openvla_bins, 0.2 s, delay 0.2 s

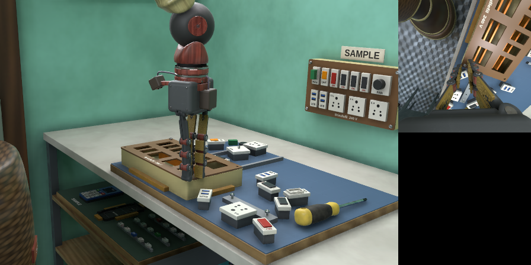R -17 73 907, -2 97 26, 49 -22 85, 15. Camera 380, 2 -97 -25

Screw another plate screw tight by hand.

127 127 130 131 42 105 30
